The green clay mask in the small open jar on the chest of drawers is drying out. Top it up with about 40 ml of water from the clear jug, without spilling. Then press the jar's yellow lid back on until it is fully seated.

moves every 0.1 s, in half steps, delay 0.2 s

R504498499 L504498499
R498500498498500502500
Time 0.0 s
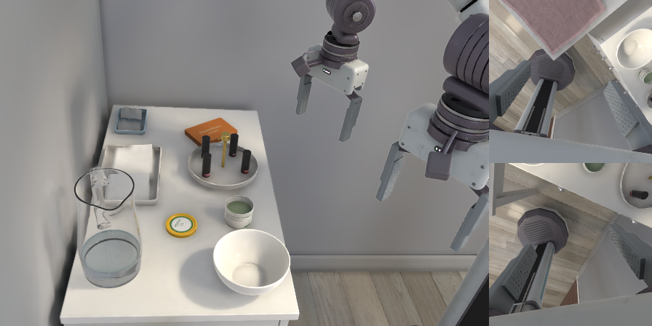C537 R548621446500600500433500574104e570521497 L566603362500600500433500575104e633516358

R492502497497500505492
R475508496494500511500
R459512494488502518487
R436520491484502527500
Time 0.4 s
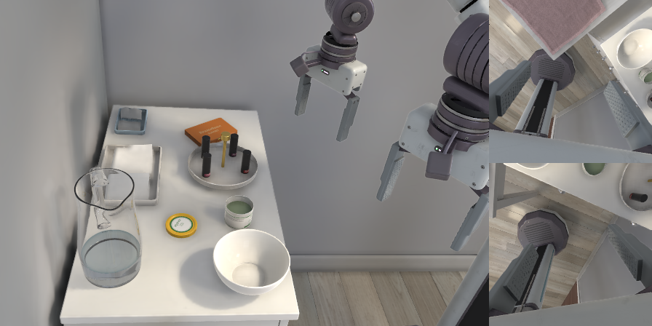C537 R546622446497600498433500575096e569523498 L566603362500600500433500575104e633516358

R415524488479502533483
R397530487476504540500
R385530485472506545480
R380532483473506547500
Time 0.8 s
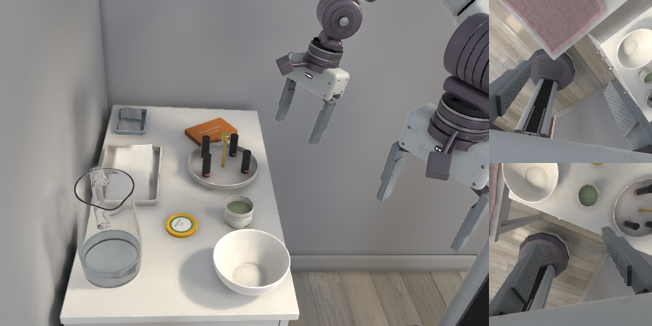C537 R530627443477596485435496576075e567533505 L566603362500600500433500575104e633516358

R378530482471508549481
R378528484473508547500
R378526484474510546485
R377526486476510544500
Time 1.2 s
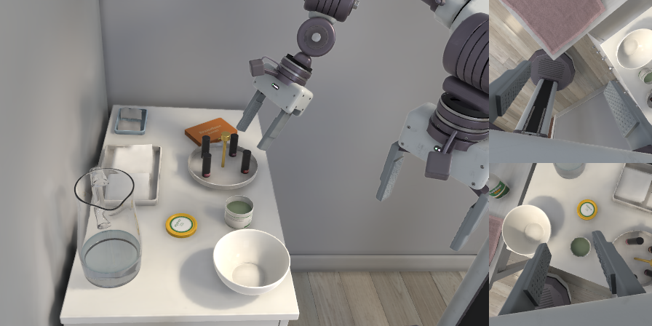C537 R507633440450581470440492580050e566555515 L566603362500600500433500575104e633516358

R379526488478512542500
R381524491481510537500
R384526495485510535500
R385528499486510530500
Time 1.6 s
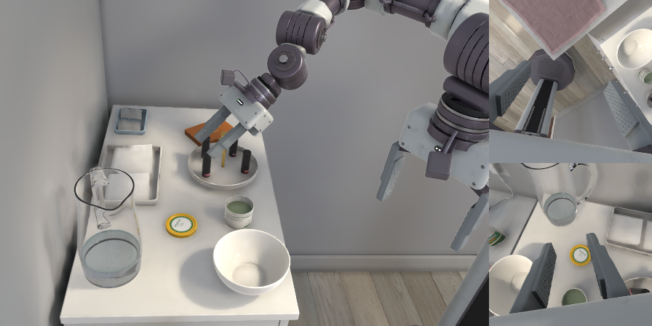C537 R483639437429561464448490585042e565575516 L566603362500600500433500574104e633516358

R385530499488510526500
R393530498489508522500
R404528494492504517500
R422524491496502513500
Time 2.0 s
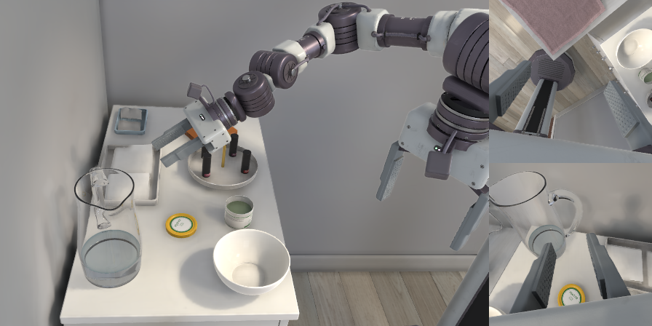C537 R461645437418546464455489589042e564600508 L566603362500600500433500575104e633516358

R437520485
R457514484
R474510488
R489504494
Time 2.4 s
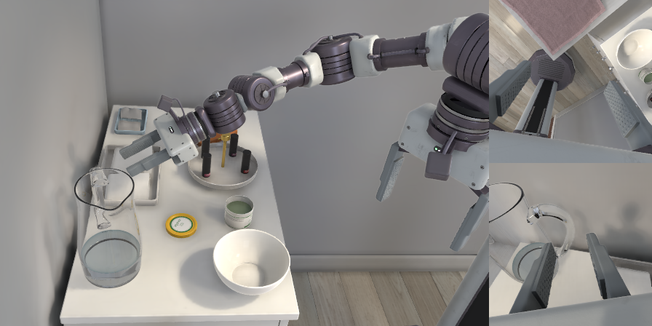C537 R448650435416541464456488589042e560610496 L566603362500600500433500574104e633515358

hold
hold
hold
hold
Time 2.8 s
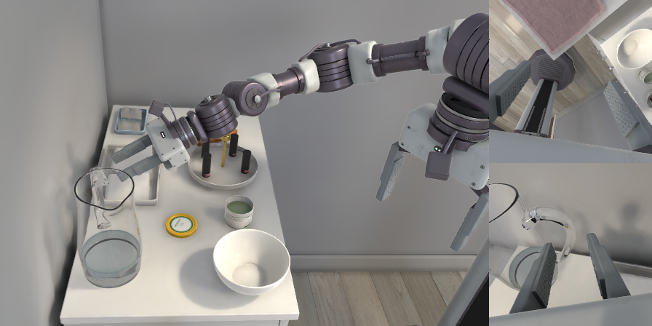C537 R446651434416541464456488589042e560611494 L566603362500600500433500575104e633515358

hold
hold
R504494499
R506494501
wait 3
R497498496
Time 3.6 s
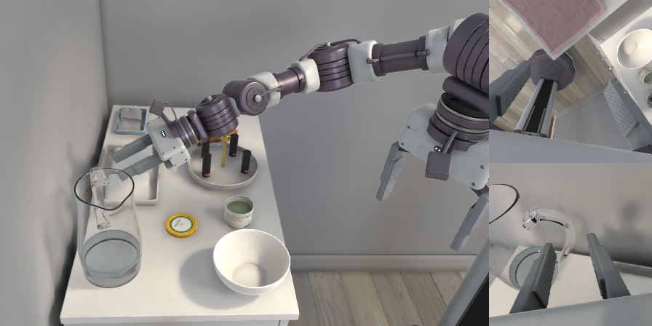C537 R446651434416541464456488589042e560611494 L566603362500600500433500575104e633516358

R491502493
R482506490
R476512487
R470514486500502500500
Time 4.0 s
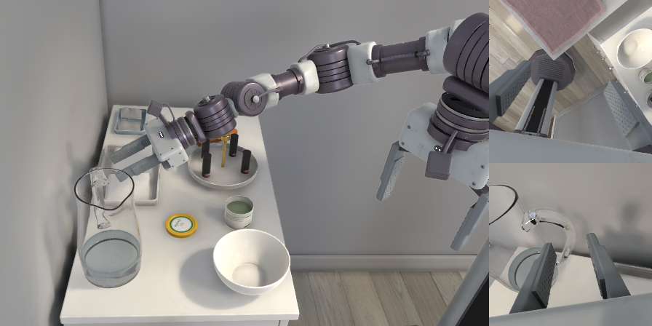C537 R444651433416540464456488589042e559612491 L566603362500600500433500575104e633516358

R467514485
R467514485
R472514486
R478508489
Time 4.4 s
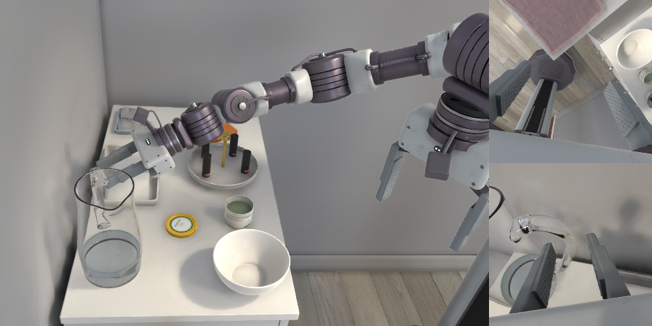C537 R437655430416541465457488589042e555614481 L566603362500600500433500575104e633515358

R487504492
hold
R502498500
hold
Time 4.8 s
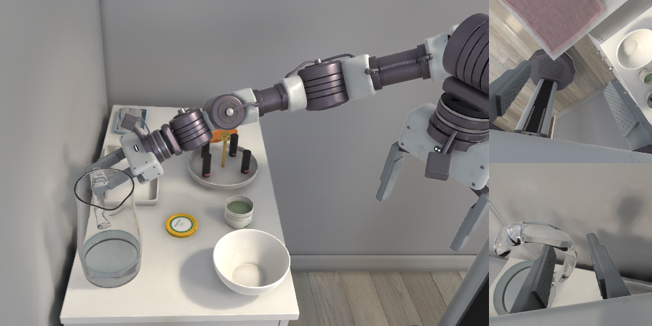C537 R433657428416541465457488589042e553613474 L566603362500600500433500575104e633515358

R504496501500500502460
R506496499500500500460
R506498499500500500460
hold
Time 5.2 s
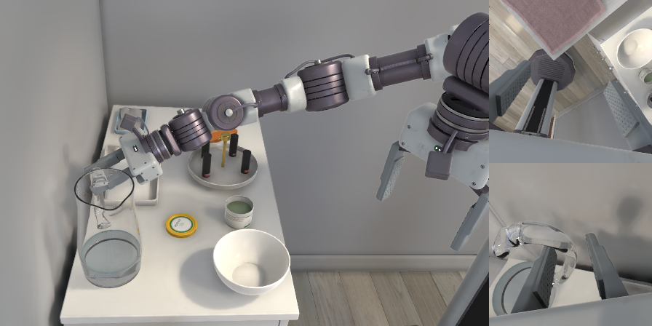C537 R433657428415540465457488589033e553613474 L566603362500600500433500575104e633515358

R504496501
hold
hold
hold
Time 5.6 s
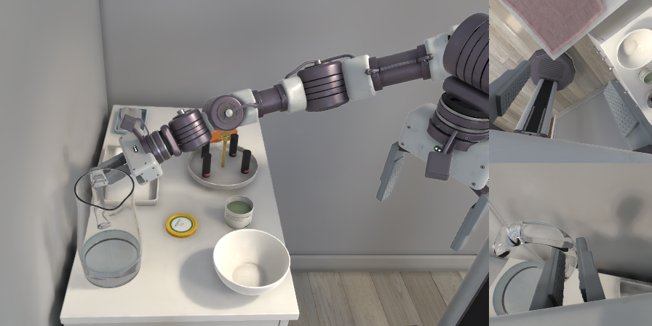C537 R433657428416540465457488589016e553613474 L566603362500600500433500575104e633515358

hold
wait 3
R505496503
hold
hold
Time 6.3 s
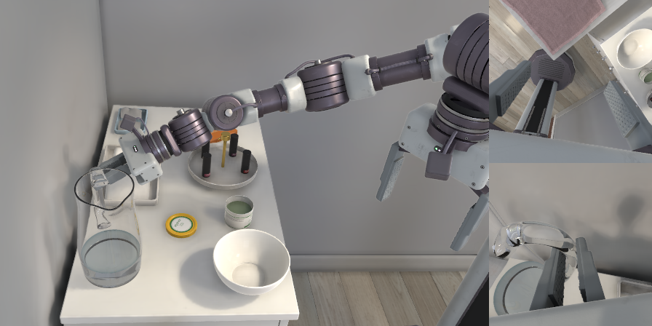C537 R433657428416540464457489590016e553613474 L566603362500600500433500575104e633515358

R506496501
hold
hold
R506492501500500500500
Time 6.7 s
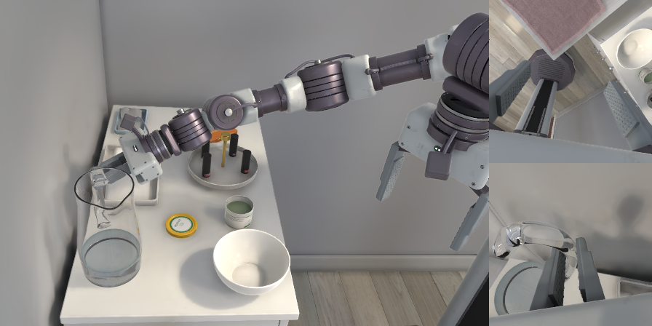C537 R433657429416540465457489590016e553613474 L566603362500600500433500575104e633515358

R506488499498500500500
R506476499496500499500
R508464499494498499500
R517454493492492497500
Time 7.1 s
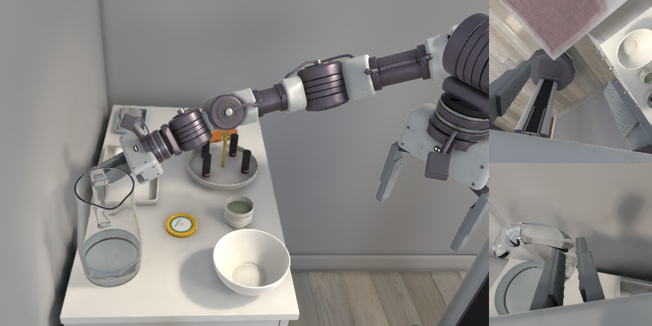C537 R433657429416540464457490590016e553613475 L566603362500600500433500575104e633515358

R530452485492484497500
R543460479494474499500
R555464474494468499500
R560470469494462499500
